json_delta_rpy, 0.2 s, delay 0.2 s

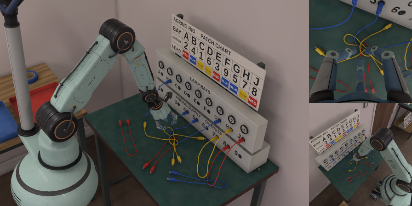R 514 30 861, 42 -2 -91, -21 -98 -8, 25, tips 0 -20 147, 18 10 146, -18 10 146. Base. Camera -317 -1074 2090, 44 64 -63, 82 -57 0

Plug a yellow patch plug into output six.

{"arm": {"position": {"x": 24.7, "y": -21.0, "z": -10.9}, "rotation": {"roll": -7.2, "pitch": -3.0, "yaw": 1.2}}}
